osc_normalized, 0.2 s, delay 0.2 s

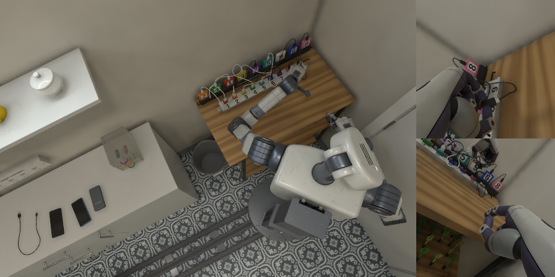R 461 -48 854, 33 28 -90, 67 61 43, 0, tips 33 78 94, 28 110 122, 6 40 64, -10 37 59, -22 37 54. L 617 222 922, 28 9 -95, -94 20 -26, 2, tips 18 -34 106, 19 -58 108, 7 -45 65, -10 -42 58, -22 -41 52. Base. Camera -222 175 2256, 23 25 -94, 42 -90 -13

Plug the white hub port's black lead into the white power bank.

[0.016, -0.034, -0.004, 0.059, -0.036, 0.001, 1.00, 0.000, 0.000, 0.000, 0.000, 0.000, 0.000, 0.000, 0.000, 0.000, 0.000, 0.000, 0.000, 0.000, 0.000, 0.000, 0.207, 0.210, 0.110, 0.332, -0.062, -0.058, 1.00, -0.002, -0.007, -0.004, 0.000, 0.004, -0.006, 0.000, 0.000, 0.000, 0.000, 0.000, 0.000, 0.000, 0.000, 0.000, 0.000, 0.000, 0.000]
